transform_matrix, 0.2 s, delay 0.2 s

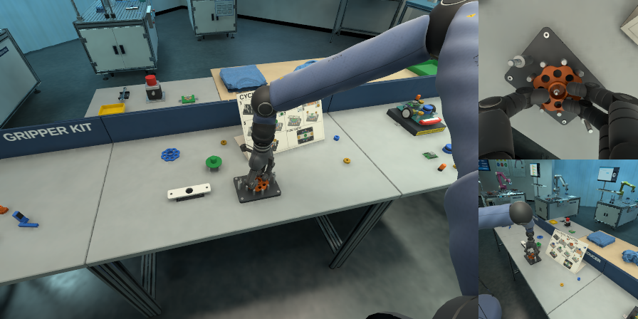R 703 -233 43, 1 1 -100, 66 -75 0, 22, tips 0 -26 159, 15 22 160, -15 17 160. Base. Head -13 44. Camera 137 -25 747, 70 -16 -70, -23 -97 0
matrix: 0.754 0.656 0.007 0.703 0.656 -0.754 0.005 -0.233 0.009 0.001 -1.000 0.043; gripper: 0.022; thumb: 0.000 -0.026 0.159; index: 0.015 0.022 0.160; middle: -0.015 0.017 0.160
base: 0.000 0.000 0.000
head: -0.228 0.769

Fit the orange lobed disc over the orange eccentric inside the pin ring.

matrix: 0.754 0.656 0.008 0.702 0.656 -0.754 0.005 -0.234 0.009 0.001 -1.000 0.033; gripper: 0.008; thumb: 0.000 -0.018 0.155; index: 0.015 0.013 0.156; middle: -0.015 0.015 0.159
